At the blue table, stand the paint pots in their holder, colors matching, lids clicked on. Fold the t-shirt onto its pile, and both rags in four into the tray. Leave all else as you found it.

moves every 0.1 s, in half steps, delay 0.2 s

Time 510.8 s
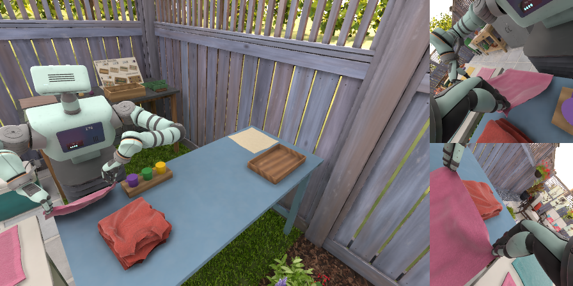C532 R361654375500600500589500455000t513534606i518541605m504542606e268609367 L402654417500600500594500534000t510458603i518461604m504455606e458633483

R506440489500496500500 L503440493500492500500
R508440488500496500500 L505440493498492500500
R510440488500496500500 L505442493498492500500
R510442488500496500500 L505442491500492500500
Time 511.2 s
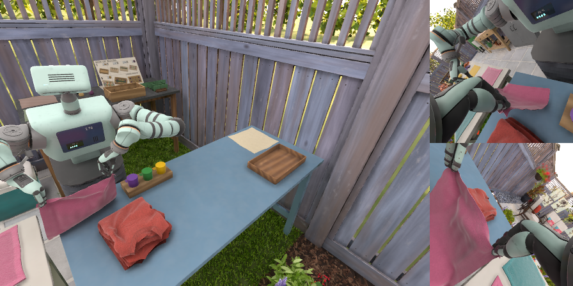C532 R362641372500600500591500458000t513534606i518541605m504542606e268605368 L402641414500600500592500539000t510458603i518461604m504455606e457624481

R510442488500496500500 L505442491500492500500
R508442487 L503442493500494500500
R508440487498496500500 L503440493500494500500
R510440488 L505440493500492500500
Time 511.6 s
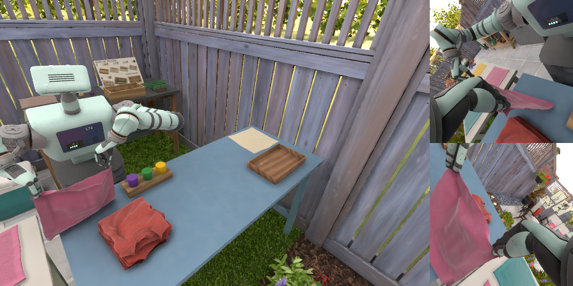C532 R365629369500600501592500461000t513534606i518541605m504542606e271602367 L403629412500600500590500544000t510458603i518461604m504455606e456615479

R511442490500496500500 L505442493500492498500
R508444488 L505444493498492500500
R508446488500496498500 L503448493498492500500
R507460493 L501460496
